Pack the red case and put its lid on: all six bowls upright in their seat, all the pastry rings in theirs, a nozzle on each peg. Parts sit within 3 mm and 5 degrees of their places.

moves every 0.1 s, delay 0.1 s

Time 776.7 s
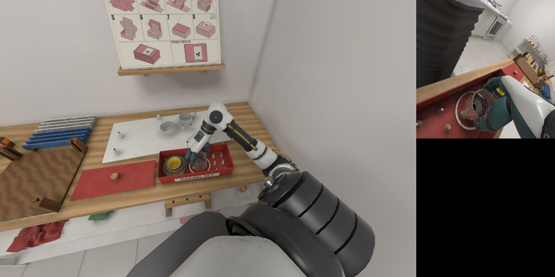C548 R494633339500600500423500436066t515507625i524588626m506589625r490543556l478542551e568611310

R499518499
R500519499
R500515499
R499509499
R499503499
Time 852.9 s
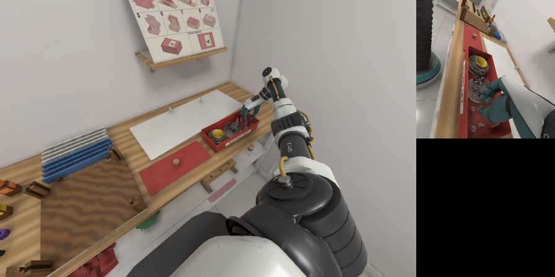C548 R560628402500600498401500488011t515534624i524559625m506559625r490540566l478539559e570579332

B494474524
B493470528
B493467532
B493464535
R499498498 B492461538
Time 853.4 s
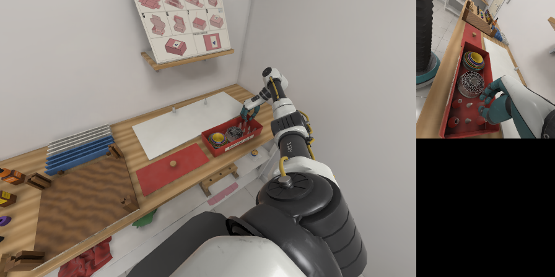C548 R560628402500600498401500488011t515534624i524559625m506559625r490540566l478539559e569579332

B491459539
B491458540
B491458540
B491458540
B491459540
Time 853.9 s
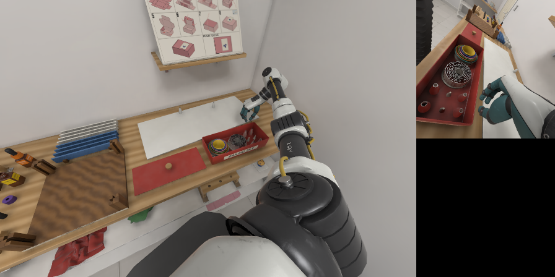C549 R560628402500600498401500488011t515534624i524559625m506559625r490540566l478539559e569579332

B492461538
B492463535
B493465532
B494469529
B494474525
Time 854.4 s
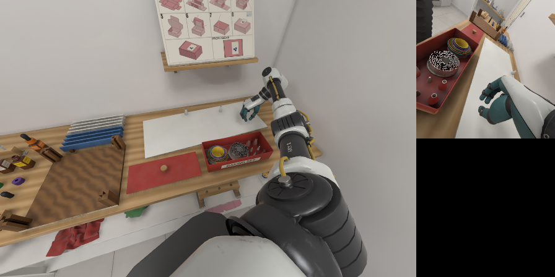C549 R560628402500600498401500488011t515534624i524559625m506559625r490540566l478539559e569579331

B495479521
B496484516
B497489511
B498494506
hold
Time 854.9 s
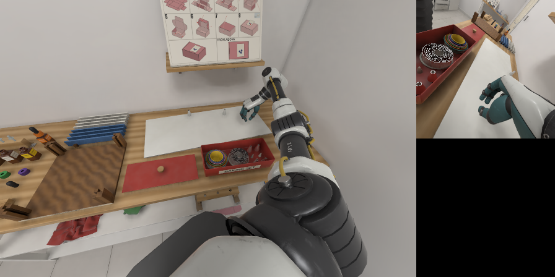C549 R559628402500600498401500488011t515534624i524559625m506559625r490540566l478539559e569579331

hold
hold
hold
hold
R497498501500504501500t500494500i500506500m500507500
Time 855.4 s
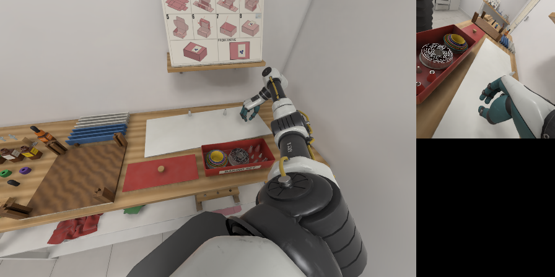C549 R560628402500600498401500488011t515534624i524559625m506559625r490540566l478539559e569579332

R493498505501508501500
R488498511502512502500
R485498515502516502500
R480497522503522503500i500501500
R477498526504527503500
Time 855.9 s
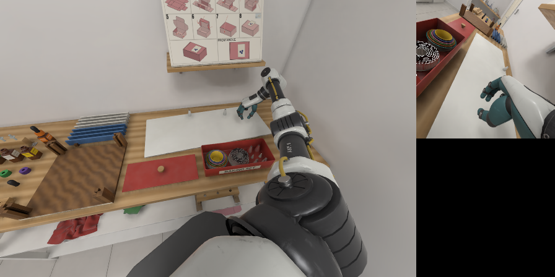C549 R556628407498600500400498504023t515528624i524565625m506566625r490540566l478539559e569580331

R477498526504527503500
R478498525504525503500
R480500522505523503500
R481502521505522502500
R480503523505523501500
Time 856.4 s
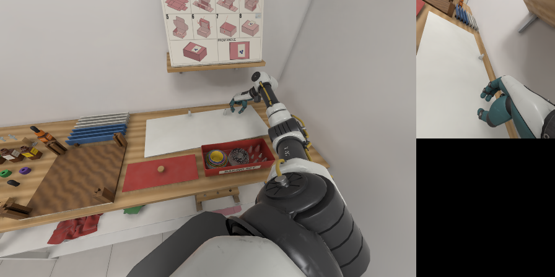C549 R545628421494600507411491545023t515528624i524566625m506566625r490540566l478539559e569585329

R478503526505525501500
R479503524505523501500
R482503519504519500500
R486503514504515500500
R489504511503512500500
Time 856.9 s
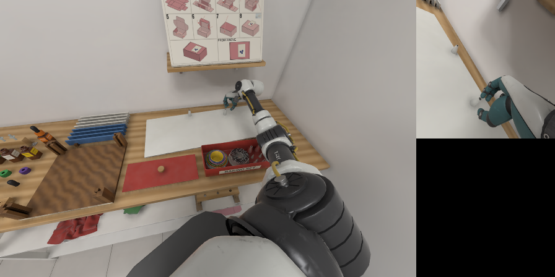C549 R536630434497599516435486575023t515528624i524566625m506566625r490540566l478539559e559593329

R493505508502510500500
R494506505502507499500
R497505502501504499500
hold
hold
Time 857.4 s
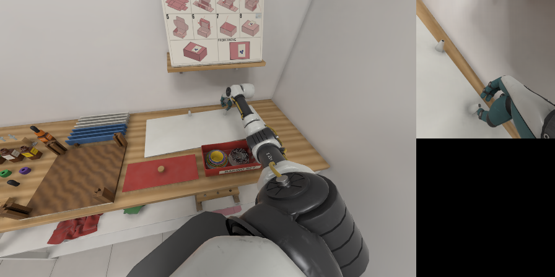C549 R532634438500598520447483583023t515528624i524566625m506566625r490540566l478539559e552596330

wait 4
R500497499
hold
hold
hold
R501502498
R502507499
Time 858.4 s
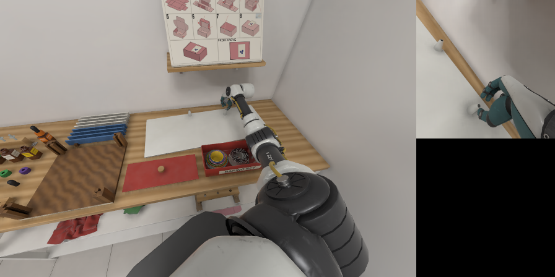C549 R532634439500598520447483583023t515528624i524566625m506566625r490540566l478539559e551596330

R501511499
R500512499
R500509498
R500505498
hold
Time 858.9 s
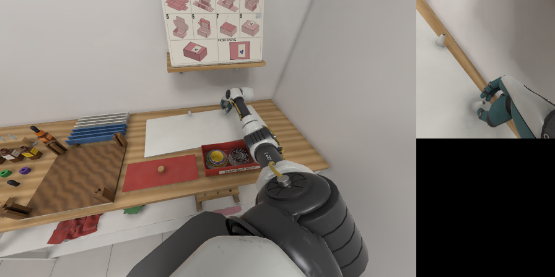C549 R533640439500598519447484583023t515528624i524566625m506566625r490540566l478539559e550596330

hold
hold
Rt500503500i500495500m500496500
hold
Rt500503500i500495500m500495500
Rt500503501i500495500m500495500
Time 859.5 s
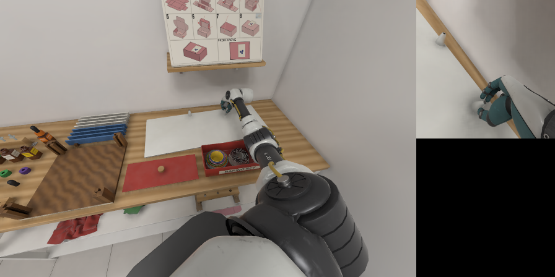C549 R533640439500598520447483583018t515530624i524562625m506563625r490540566l478539559e550596330

Ri500495500m500495500
Rt500503500i500495500m500495500
Rt500505500i500494500m500495500
Rt500501500i499500500m500495500
Rm500495500
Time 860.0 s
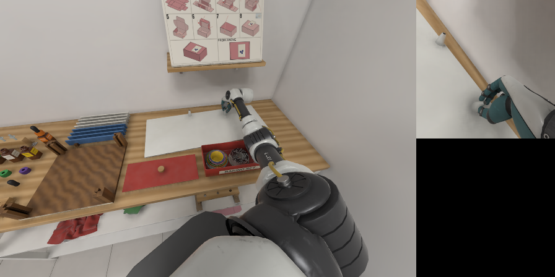C549 R533640439500598520447483583009t515533625i524556626m506556625r490540566l478539559e550596330

Rt500504499i499496499m500499500
Rt500508498i500493499m500500499r500500498l501500499
Ri500494499r500500497l501501497
R500495498t501507498m500499498
R500490498m500498499r500500497
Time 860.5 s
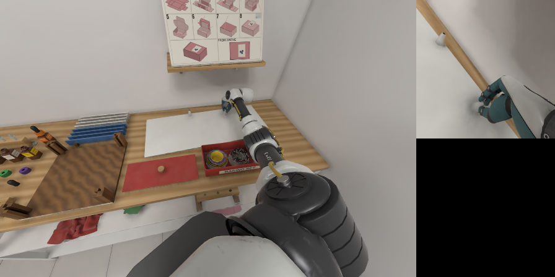C549 R533640439500598520447483583006t514534625i525555626m506555625r490540564l479539558e550596330

R500482497r500501498l500500498
R500475497
R500468497
R500463496
R501463494t503505499i498495498r500500499
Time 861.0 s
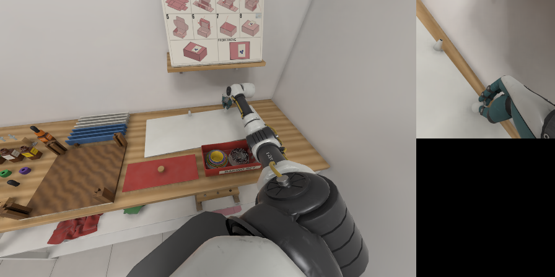C549 R533632439500598520447483583005t514534624i525555626m506555625r490541561l479540555e552595330

R501468491
R502477489
R503486486t502506498
R503496485
R502502487t502507498
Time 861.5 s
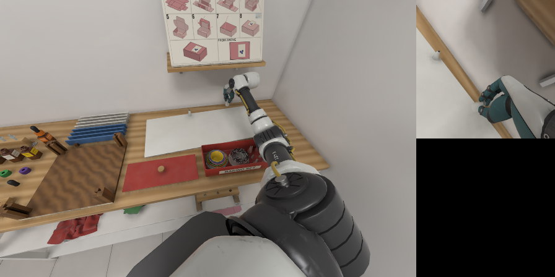C549 R534619435500598520447483583006t515534625i524555626m506554625r490541561l479540555e560594329

R501504491l500501499
hold
Ri499494498r500501499
hold
hold
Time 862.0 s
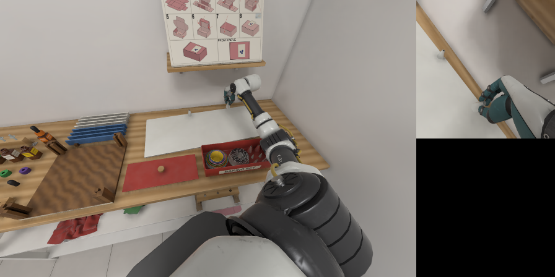C549 R534620432500598520447483583005t515534624i524555626m506554625r490541560l478541554e564595326

hold
B499506494
B498517483
B497530471
B496541461
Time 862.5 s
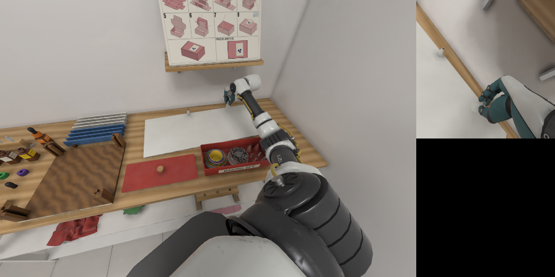C549 R534621431500598519447484583005t515534624i525555626m506554625r490542560l478541554e563595324

R497495494501500500500 B495550451
B495557444
B496561441
B496562439
B496562438
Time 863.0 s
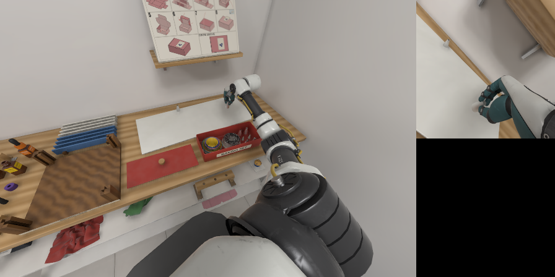C548 R533620431500598520447483583005t515534624i525555626m506554625r490542560l478541554e564595326

B495559442
B495553448
B496544456
B497535465
B498525475
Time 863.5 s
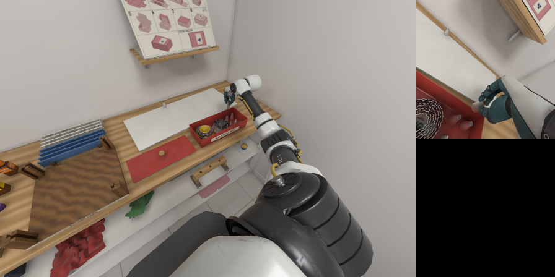C548 R535620432500598520447482583005t515534624i525555626m506554625r490542560l478541554e565595328

B499513487
R500499501
hold
hold
hold
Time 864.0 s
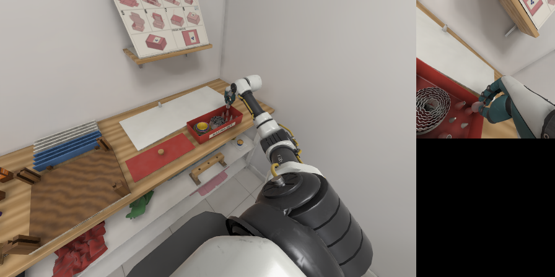C548 R535621432499598520447483583005t515534624i525555626m506554625r490542560l478541554e565595326

hold
hold
hold
hold
hold
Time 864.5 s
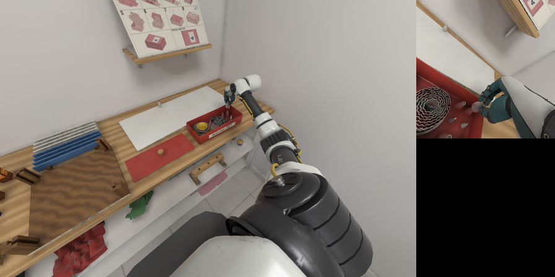C548 R534620432500598520447483583005t515534624i525555626m506554625r490542560l478541554e565595326

hold
R501498498
R505497497499502500500
R511498497498504500500
R514503498497505501500
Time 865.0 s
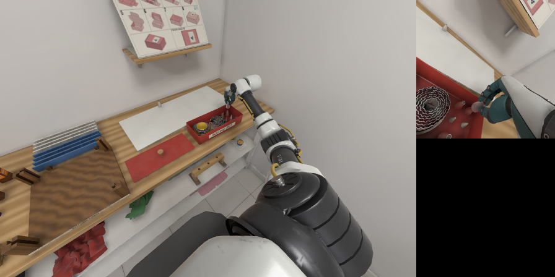C549 R535621432500598519448483584005t515534624i525555626m506554625r490542560l478541554e565595326

R514510498497505501500
R512515497498504501500
R509517497499503500500
R506517498499502500500
R502514498
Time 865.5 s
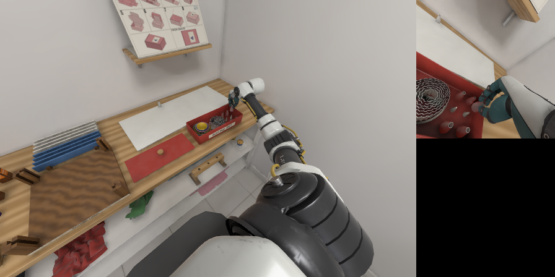C549 R541626431500599515454486588005t515534624i525555626m506554625r490542560l478541554e567595325

R501511498
R500508498
hold
hold
hold
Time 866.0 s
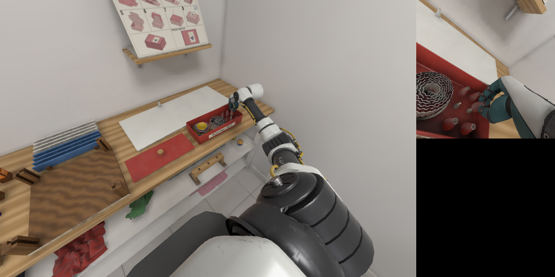C549 R542633431500599514455487588005t515534624i525555626m506554625r490542560l478541554e566596324

R500501498
R501505497
R500513497
R500518498
R499516498
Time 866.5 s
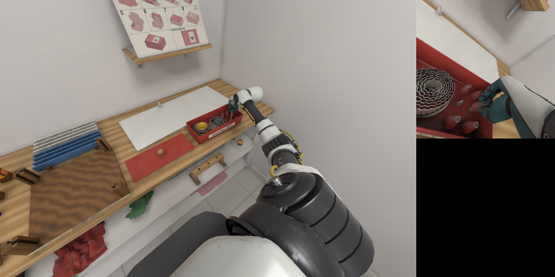C549 R542637431500599515455487588005t515534624i525555626m506554625r490542560l478541554e566597323

R499508499
R500501498
R500499498
hold
hold
R500497499t501503499i499497499
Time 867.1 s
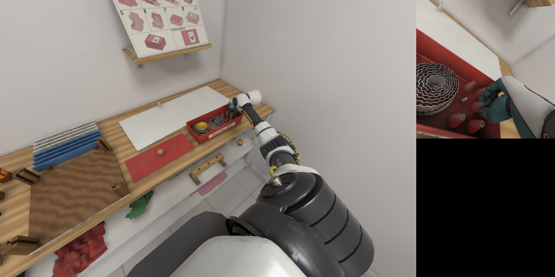C549 R542641431500599515455487588005t515534624i525555626m506554625r490542560l478541554e565599323

Rt499500500i500499500m500499500
R500497498t500498500i500502500m500502500
Rt500497500i500504500m500504500
R500496498
R499495498t500499500i500505500m500504500r500500501l500500501
R499491498t500502500i499503499r500500502l500499503
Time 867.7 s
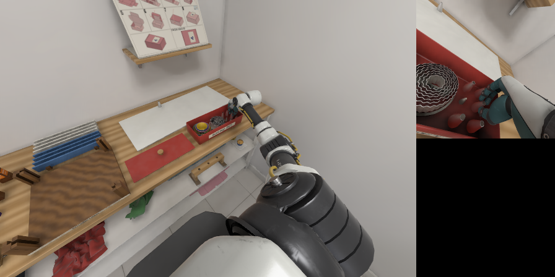C549 R542640431500599515455487588012t515531624i525558626m506557625r490542560l478541554e565599323

R500488498m500502500l500499504
R500484499i499500499r500500502l501498503
R500482499r499500502l501499503
R499481498
R500481498r500500502
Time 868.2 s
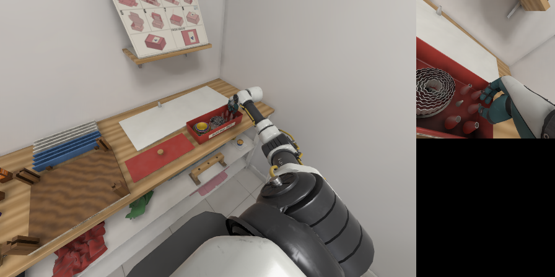C549 R542635431500599515455487588012t515533624i523561625m506560625r490542563l479539558e566597324

R500481498
R500483498
R499488498r500499501
hold
hold
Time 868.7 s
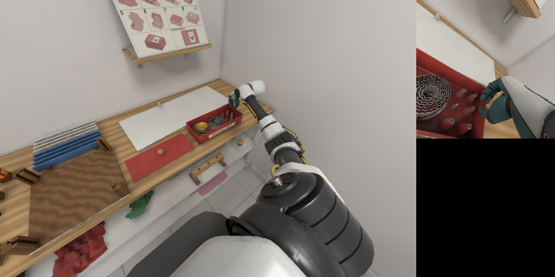C549 R542628431500599515455487588012t515533624i523560625m506560625r490541565l479539559e568595324

Rr500499501
hold
B501499503
B503496513
B505491526
B508487539
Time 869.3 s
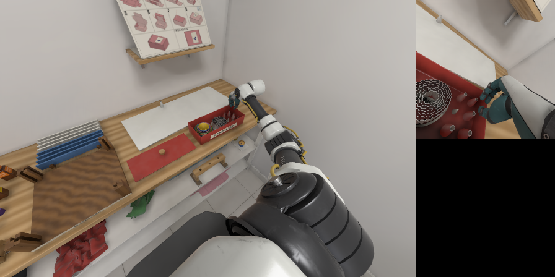C548 R542627431500599515455487588012t515533624i523560625m506560625r490540566l479539559e569595324

B512483551
B514480561
B515478568
B517477573
B517476574
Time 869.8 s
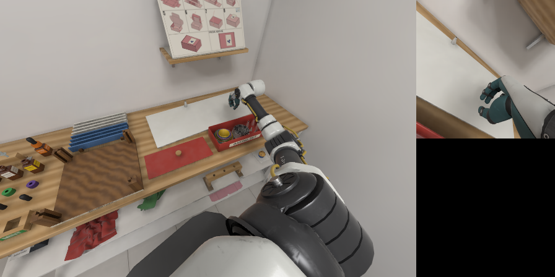C549 R542627431500599515455487588012t515533624i523560625m506560625r490540566l479539559e570595321

B516476572
B516478569
B514480562
B512483554
B509486543
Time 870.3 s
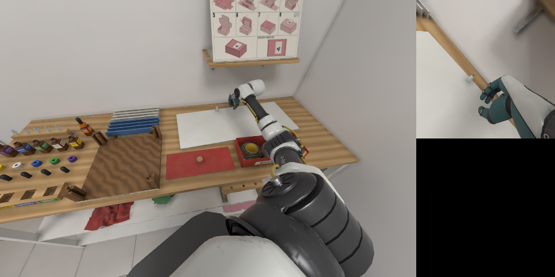C549 R542628430500599514455487588012t515533624i523560625m506560625r490540566l479539559e569595321

B507490531
B504494517
hold
hold
hold
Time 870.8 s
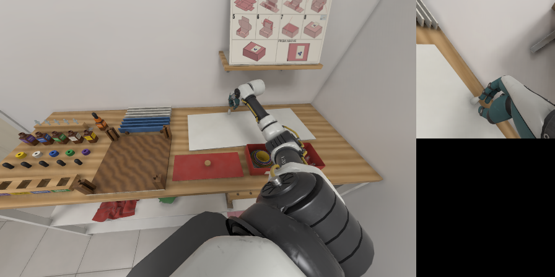C549 R542627430500599514455487588012t515533624i523560625m506560625r490540566l479539559e569595324

hold
hold
hold
hold
hold
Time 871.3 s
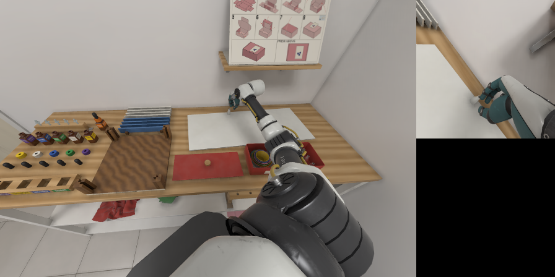C549 R542627431500599515455487588012t515533624i523560625m506560625r490540566l479539559e568595324

hold
R499498501501504501500t500495500i500505500m500506500
R497498505501508502500
R495498509501511503500
R494498511502514503500
R495500512502515503500
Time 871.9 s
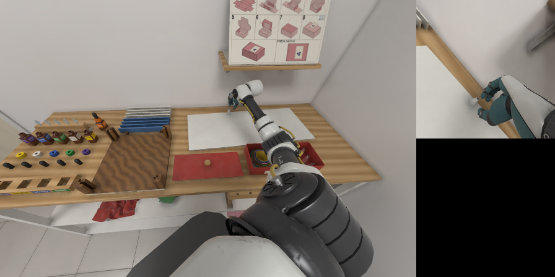C549 R541627433499599515464485592022t515529624i523565625m506565625r490540566l479539559e565596325

R495504510502514503500
R495507509502512502500
R496508507502511501500
R497509505502508501500
R498510503501505501500
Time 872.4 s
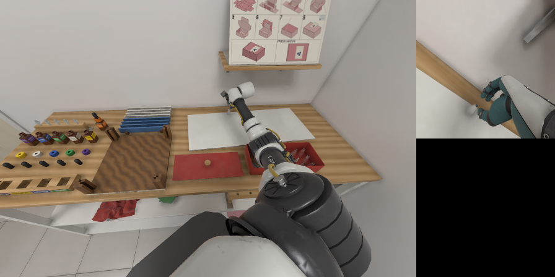C549 R539630439498598519486481597022t515528624i523565625m506566625r490540566l479539559e554599327

R499507500
R500501499
hold
hold
hold
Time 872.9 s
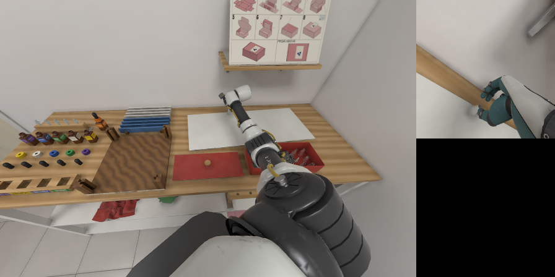C549 R539634440498598519491481598022t515528624i523565625m506566625r490540566l479539559e551600327

R500502498
R501506499501501500500
R501511499
R501513498
R500510498
R500505498
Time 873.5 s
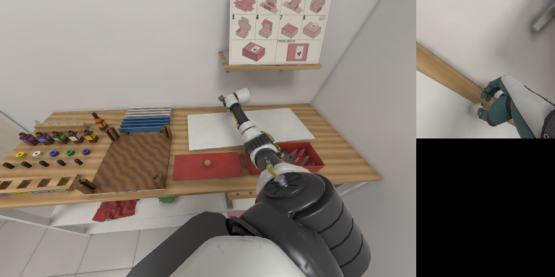C549 R539638440498598520492480598022t515528624i523565625m506566625r490540566l479539559e550601327

hold
R500498498
R500498498
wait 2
Rt500505500i500497500m500496500
hold
Rt500505500i500496500m500496500
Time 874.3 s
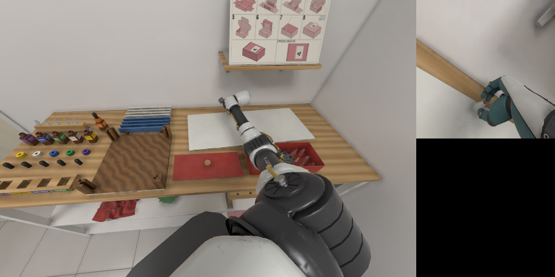C549 R539640440498598520492480598021t515529624i523565625m506565625r490540566l479539559e550601326

Rt500505500i500496500m500496500
Rt500504500m500496500
Rt500504500i500496500m500496500
Rt500505500i500496500m500496500
Rt501500500i500501500m500495500
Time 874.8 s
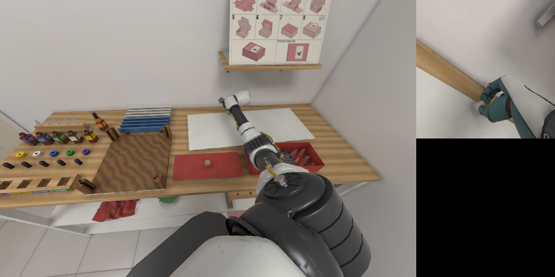C549 R539640440498598520492480598008t515536625i524560625m506559625r490540566l479539559e550601326

Rt501503499i500499500m500499500
Rt501507498i499498499m500499499r500500498l500501498
R500495498t500506498m500501499r500500497l500500497
R500489498i499496499m500498499
R500480498r500500497l500500498
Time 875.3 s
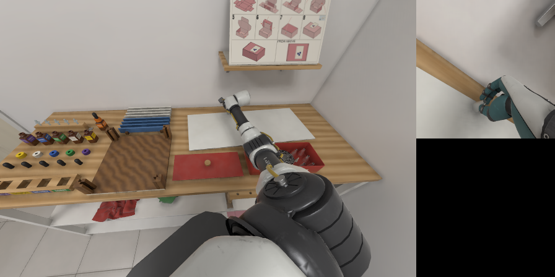C549 R539640440498598520492480598006t515537624i523560625m506558625r490540564l479539558e550601326

R500471497r500501498l500501498
R500467494i500497499
R500466491
R501470490
R501476488
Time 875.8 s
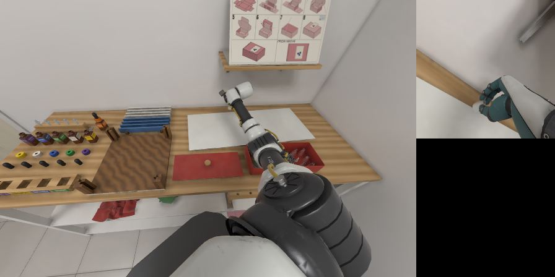C549 R539627439499598520492480598006t515537624i524559625m506557625r490541561l478540555e555599327

R501483487r500501499
R501489485
R501494488
R500496493
hold
